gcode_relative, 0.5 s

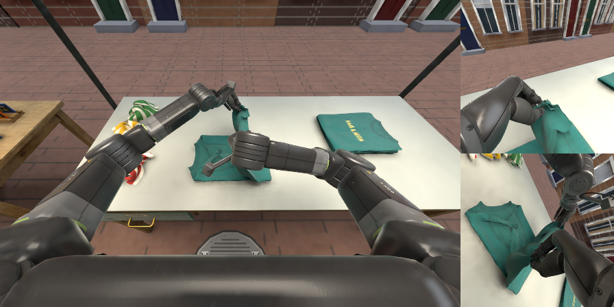R 375 -40 991, 13 -26 -96, 93 37 3, 1, tips 14 36 125, 21 51 126, 3 53 124, -12 47 121, -28 49 109. L 638 -37 991, 9 -59 -81, -99 6 -15, 0, tips 15 -34 124, 21 -50 125, 2 -48 126, -12 -47 122, -28 -49 109. Base. Head 0 54. Camera 70 0 1432, 58 0 -81, 0 -100 0

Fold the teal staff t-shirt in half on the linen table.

T1 G91 G1 X-0.2 Y48.0 Z-41.1 A-5.2 B0.0 C-4.7 S0.0
T2 G91 G1 X-1.3 Y48.0 Z-40.0 A-5.3 B3.2 C0.0 S0.0
